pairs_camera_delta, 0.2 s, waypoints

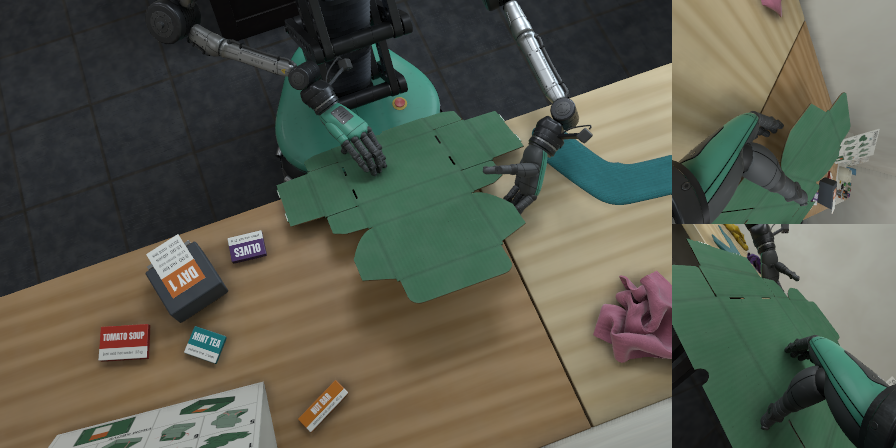R 59 -150 1526, 23 72 65, 68 35 -64, 96, tips 15 -12 123, 21 106 124, 4 106 126, -13 107 122, -28 104 102. L 322 -56 1378, -92 36 -15, -29 -89 -36, 96, tips 15 12 123, 21 -106 124, 4 -107 125, -13 -107 122, -28 -104 102. Base. Camera 2180, -5 -35 -94

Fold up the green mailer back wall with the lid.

R: position x=+1 y=+8 z=+7 rotation rx=+3.0 ry=-1.3 rz=+0.8 thumb thumb_x=+2 thumb_y=+0 thumb_z=+0 index index_x=+0 index_y=+0 index_z=+0 middle middle_x=+0 middle_y=+3 middle_z=+1 ring ring_x=+0 ring_y=+0 ring_z=+0 little little_x=+0 little_y=+0 little_z=+0 | L: position x=-30 y=+15 z=+0 rotation rx=+0.2 ry=+0.8 rz=-0.3 index index_x=+0 index_y=+0 index_z=+0 middle middle_x=+0 middle_y=-1 middle_z=+0 | base forward=+1 left=+0 turn_left=+0.0
